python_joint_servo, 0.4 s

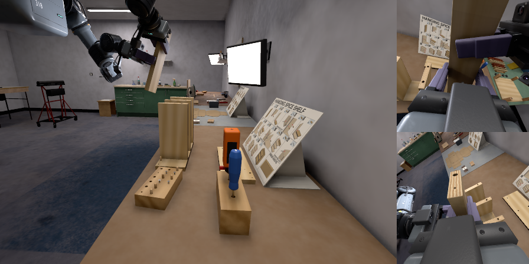R joints 79 59 -88 120 -28 6 91, 483 -57 1323, 26 83 -49, 88 -41 -23, 22. L joints 26 19 -77 123 52 -57 18, 456 -67 1270, 84 -42 -35, -36 -91 22, 64. Torso joints 686. Base. Camera 487 -873 1227, 16 95 -28, 99 -17 2
right.servo_j([1.372, 1.034, -1.532, 2.093, -0.481, 0.106, 1.595])
right.gripper.move(0.022)
left.servo_j([0.462, 0.335, -1.338, 2.150, 0.901, -0.987, 0.309])
left.gripper.move(0.064)
torso.move(0.686)
base.move(0.000, 0.000, 0.000)

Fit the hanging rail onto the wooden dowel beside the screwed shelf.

right.servo_j([1.372, 1.034, -1.532, 2.093, -0.480, 0.103, 1.594])
right.gripper.move(0.000)
left.servo_j([0.461, 0.334, -1.340, 2.151, 0.907, -0.985, 0.305])
left.gripper.move(0.090)
